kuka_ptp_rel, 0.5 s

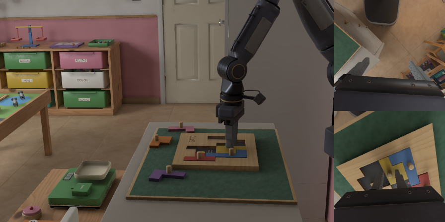R joints 17 24 -14 114 -21 35 46, 365 -384 46, 0 0 -100, 86 51 0, 30. L joints -22 17 0 95 -19 77 27, 423 138 270, 0 0 -100, 0 100 0, 110. Torso joints 497. Base. Camera 1274 641 557, -53 -80 -29, -83 56 -3

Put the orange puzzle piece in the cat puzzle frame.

R: PTP_REL {A1 4.53, A2 -0.13, A3 2.63, A4 -10.39, A5 2.93, A6 9.27, A7 -12.63}
L: PTP_REL {A1 0.01, A2 0.06, A3 0.00, A4 -0.07, A5 0.00, A6 0.02, A7 -0.01}
